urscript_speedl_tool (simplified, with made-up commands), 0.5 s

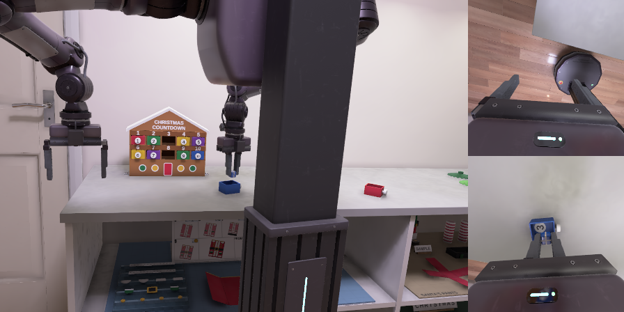R 12 300 1217, 0 100 0, 84 0 55, 20. L -370 241 862, 0 100 0, 93 0 36, 110. Base. Camera 372, 1 20 98, 100 -6 0

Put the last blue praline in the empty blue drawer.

right: speedl(in_tool([0.002, -0.014, 0.003, 0.00, 0.00, 0.00]), a=5)
right: rq_move(215)
left: speedl(in_tool([0.000, 0.001, 0.000, 0.00, 0.00, 0.00]), a=5)
left: rq_move(0)
set_base([0.000, 0.000, 0.000])
